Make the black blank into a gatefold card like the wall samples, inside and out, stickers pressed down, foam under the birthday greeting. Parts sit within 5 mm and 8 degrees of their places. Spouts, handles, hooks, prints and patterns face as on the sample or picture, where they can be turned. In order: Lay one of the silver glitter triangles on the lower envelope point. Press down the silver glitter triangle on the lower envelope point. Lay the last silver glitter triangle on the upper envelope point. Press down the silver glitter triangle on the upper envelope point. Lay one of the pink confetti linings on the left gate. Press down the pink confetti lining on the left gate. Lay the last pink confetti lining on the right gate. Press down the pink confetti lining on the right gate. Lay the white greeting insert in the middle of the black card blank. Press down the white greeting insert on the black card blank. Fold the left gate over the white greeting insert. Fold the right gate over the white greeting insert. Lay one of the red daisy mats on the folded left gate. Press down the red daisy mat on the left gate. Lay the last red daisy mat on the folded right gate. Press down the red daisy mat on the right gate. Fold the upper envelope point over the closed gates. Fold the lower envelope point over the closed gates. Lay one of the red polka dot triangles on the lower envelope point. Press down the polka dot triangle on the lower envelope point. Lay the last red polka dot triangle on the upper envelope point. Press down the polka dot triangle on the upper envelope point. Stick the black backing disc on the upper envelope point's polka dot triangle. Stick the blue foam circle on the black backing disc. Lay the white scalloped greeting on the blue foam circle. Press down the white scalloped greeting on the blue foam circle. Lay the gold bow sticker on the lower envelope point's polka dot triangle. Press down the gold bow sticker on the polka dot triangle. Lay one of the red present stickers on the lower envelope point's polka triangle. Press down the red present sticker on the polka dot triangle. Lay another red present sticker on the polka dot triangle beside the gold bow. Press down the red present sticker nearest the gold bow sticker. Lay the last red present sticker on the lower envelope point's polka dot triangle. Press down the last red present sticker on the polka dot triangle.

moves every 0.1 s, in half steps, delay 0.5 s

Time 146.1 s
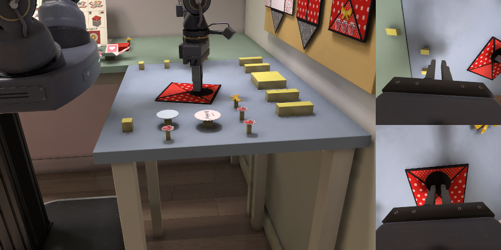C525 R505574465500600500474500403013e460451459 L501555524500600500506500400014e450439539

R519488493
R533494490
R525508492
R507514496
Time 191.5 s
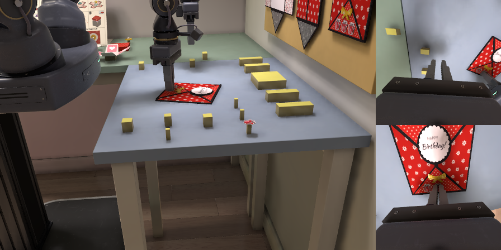C525 R485575471500600500474500403004e451446464 L501555524500600500506500400014e450439539

R544452431500492500500e508478449
R556476414500490500500e531492442
R557492409500488500500e543504443
R556498407500488500500
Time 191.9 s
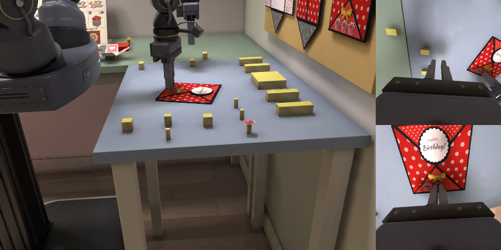C525 R485572470500600500474500403004e449444462 L501555525500600500506500400014e450439539

R560498405500488500500
R557500409500490500500
R557500409500490500500
R557498409499488498500
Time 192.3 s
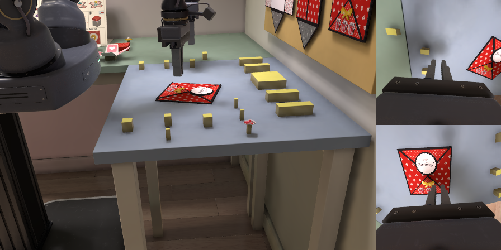C525 R494562457500600500480500402018e449439452 L501555524500600500506500400014e450439539

R557498409499488498500
R559498408500488500500
R556502411500490500500
R554510415499490498500
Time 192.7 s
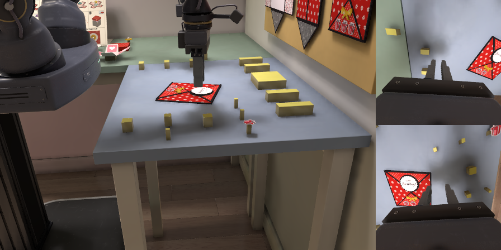C525 R507562437500600500488500401035e458441438 L501555524500600500506500400014e449439539

R546520430499490498500
R527534460
R505542488
R498532501
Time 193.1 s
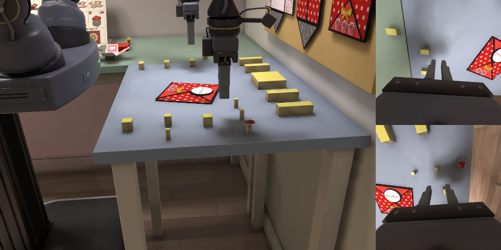C525 R519561416499600500497500400035e466446426 L501555524500600500506500400014e449439539

R498516501
R498506501
hold
hold
